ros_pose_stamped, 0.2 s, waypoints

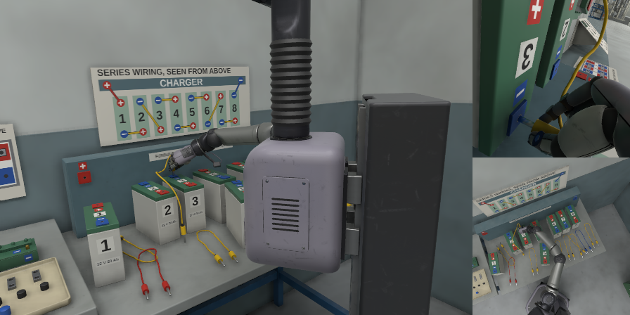R 571 -512 197, 73 -35 -59, 43 90 0, 4, tips 13 27 104, 14 49 105, 6 37 53, -8 37 46. Base. Camera -38 543 503, 31 -92 -22, -95 -31 -4
pose: {position: {x: 0.5710, y: -0.5125, z: 0.1972}, orientation: {x: 0.199, y: 0.869, z: -0.100, w: 0.442}}
gripper: {position: 0.0039}
thumb: {thumb_x: 0.0132, thumb_y: 0.0268, thumb_z: 0.1041}
index: {index_x: 0.0140, index_y: 0.0491, index_z: 0.1053}
middle: {middle_x: 0.0056, middle_y: 0.0375, middle_z: 0.0529}
ring: {ring_x: -0.0084, ring_y: 0.0366, ring_z: 0.0465}
base: {forward: 0.0000, left: 0.0000, turn_left: 0.000}

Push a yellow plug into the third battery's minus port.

pose: {position: {x: 0.5718, y: -0.5123, z: 0.2002}, orientation: {x: 0.199, y: 0.868, z: -0.100, w: 0.444}}
gripper: {position: 0.0000}
thumb: {thumb_x: 0.0162, thumb_y: 0.0388, thumb_z: 0.1001}
index: {index_x: 0.0159, index_y: 0.0371, index_z: 0.1003}
ring: {ring_x: -0.0084, ring_y: 0.0367, ring_z: 0.0465}
base: {forward: 0.0001, left: 0.0001, turn_left: 0.000}
